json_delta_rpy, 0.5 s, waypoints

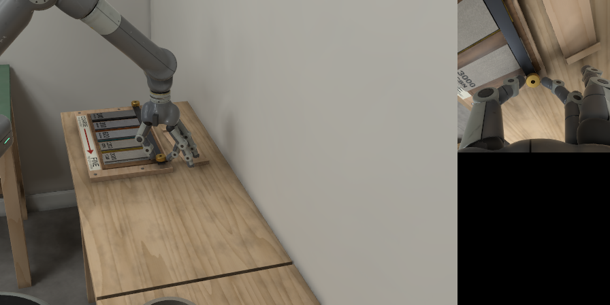R 565 244 55, 0 0 -100, 100 -7 0, 32, tips 0 -29 176, 30 98 175, 0 26 178, -30 96 175. Base. Camera 871 -1307 911, -6 88 -47, 100 9 4

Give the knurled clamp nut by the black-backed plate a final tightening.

{"arm": {"position": {"x": -0.3, "y": 0.2, "z": -0.2}, "grip": 0.24, "thumb": {"thumb_x": 0.0, "thumb_y": -2.2, "thumb_z": 0.0}, "index": {"index_x": 0.0, "index_y": 23.9, "index_z": -16.5}, "middle": {"middle_x": 0.0, "middle_y": 3.0, "middle_z": 0.0}, "ring": {"ring_x": 0.0, "ring_y": 26.9, "ring_z": -17.5}}}
